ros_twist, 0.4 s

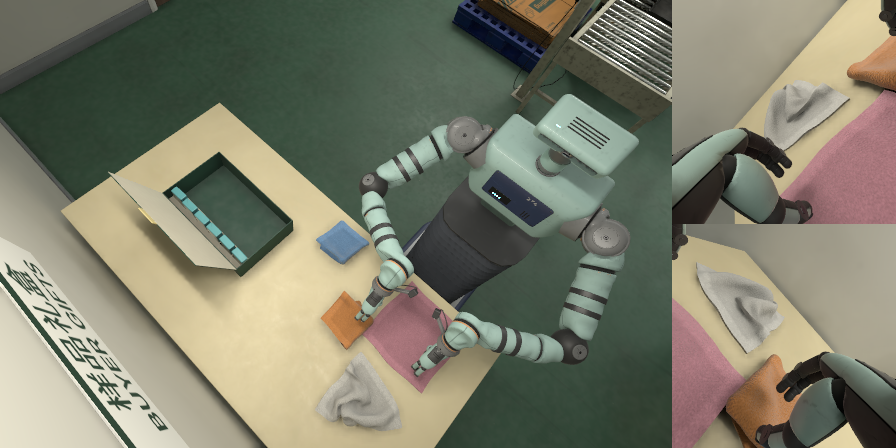R 589 -104 82, 0 0 -100, 100 0 0, 38, tips 13 14 104, 17 65 105, 3 65 106. L 588 104 82, 0 0 -100, -100 0 0, 38, tips 13 -14 104, 18 -65 105, 3 -64 105. Base. Camera 887 -80 1257, -34 -23 -91, -68 73 7

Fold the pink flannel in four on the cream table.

right_twist: {linear: {x: -0.002, y: 0.003, z: 0.002}, angular: {x: 0.00, y: 0.00, z: 0.00}}
right_gripper: {position: 0.038}
right_thumb: {thumb_x: 0.000, thumb_y: 0.000, thumb_z: 0.000}
right_index: {index_x: 0.000, index_y: 0.000, index_z: 0.000}
right_middle: {middle_x: 0.000, middle_y: 0.000, middle_z: 0.000}
left_twist: {linear: {x: -0.002, y: 0.003, z: 0.001}, angular: {x: 0.00, y: 0.00, z: 0.00}}
left_gripper: {position: 0.038}
left_thumb: {thumb_x: 0.000, thumb_y: 0.000, thumb_z: 0.000}
left_index: {index_x: 0.000, index_y: 0.000, index_z: 0.000}
left_middle: {middle_x: 0.000, middle_y: 0.000, middle_z: 0.000}
cmd_vel: {linear: {x: -0.169, y: 0.136}, angular: {z: 0.010}}
